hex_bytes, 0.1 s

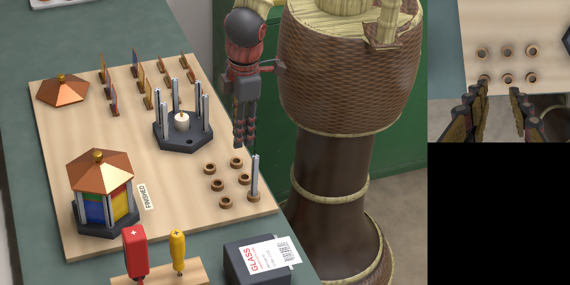R 59 1017 1235, -1 100 1, -30 -1 95, 30. Base. Camera 2111, 0 65 76, 100 0 0

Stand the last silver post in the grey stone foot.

7B1782827800800800C6B800800800
